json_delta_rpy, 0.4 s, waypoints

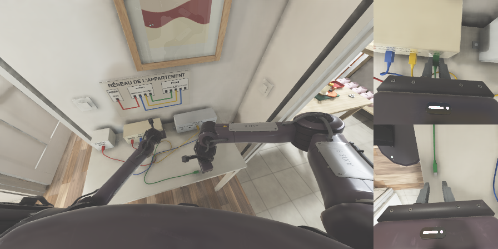R 365 -52 85, 1 -2 -100, 93 36 0, 30. L 552 235 46, 51 19 -84, 35 -94 0, 14. Base. Head 5 52. Camera 131 8 739, 61 5 -79, 9 -100 0

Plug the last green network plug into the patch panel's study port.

{"right": {"position": {"x": -0.2, "y": -0.4, "z": 0.1}, "grip": 0.28}, "left": {"position": {"x": -2.0, "y": -1.8, "z": 2.5}, "rotation": {"roll": -0.1, "pitch": 0.0, "yaw": -0.1}, "grip": 0.27}, "base": {"forward": 0.0, "left": -0.8, "turn_left": 0.0}, "head": {"pan": -0.1, "tilt": 0.0}}
